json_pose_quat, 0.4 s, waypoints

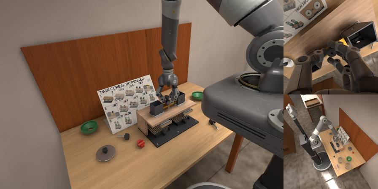R 492 2 204, 0 0 -100, -59 -80 0, 26, tips 0 -22 175, 30 -1 174, 0 27 179, -30 0 174. Base. Camera -93 524 678, 76 -44 -48, -54 -84 -8
{"arm": {"position": [0.492, 0.002, 0.204], "rotation": [0.000, 0.950, -0.313, 0.002], "gripper": 0.026, "thumb": [0.000, -0.022, 0.175], "index": [0.030, -0.001, 0.174], "middle": [0.000, 0.027, 0.179], "ring": [-0.030, 0.000, 0.174]}, "base": [0.000, 0.000, 0.000]}

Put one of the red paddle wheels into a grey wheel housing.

{"arm": {"position": [0.493, 0.000, 0.204], "rotation": [0.001, 0.758, -0.652, 0.001], "gripper": 0.011, "thumb": [0.000, -0.007, 0.170], "middle": [0.000, 0.009, 0.173]}}
